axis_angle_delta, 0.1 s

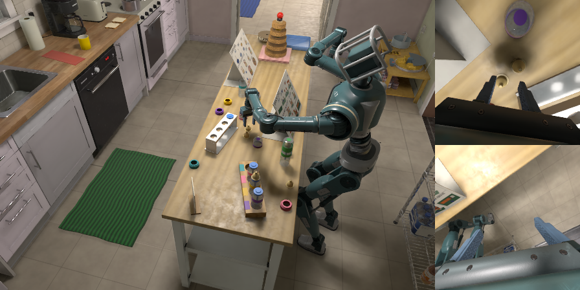R 304 -485 254, 0 0 -100, 0 -100 0, 110. L 541 149 75, -1 1 -100, 58 81 0, 47. Base. Camera -170 1525 1297, 42 -61 -67, -83 -56 0

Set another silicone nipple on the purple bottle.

right position: 0.0 0.0 0.0
left position: 1.4 -2.1 -0.8; rotation: -0.11 -0.06 -0.99 4.2
base: 0.0 0.0 0.0
